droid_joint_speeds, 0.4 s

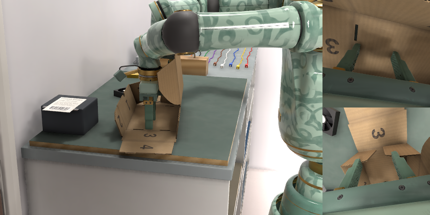R joints 96 29 -85 99 116 -110 10, 526 -110 101, 8 0 -100, -99 -8 -8, 61. L joints 102 20 -106 91 115 -88 -79, 514 69 30, 0 0 -100, 6 -100 0, 64. Torso joints 233. Base. Camera 297 1299 478, 14 -94 -31, -99 -15 1

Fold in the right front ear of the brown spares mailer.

[-0.02, -0.05, -0.03, -0.07, 0.06, -0.01, 0.00, 0.72, 0.00, 0.00, 0.00, 0.00, 0.00, 0.00, 0.00, 0.41, 0.000, 0.000, 0.000, 0.000]
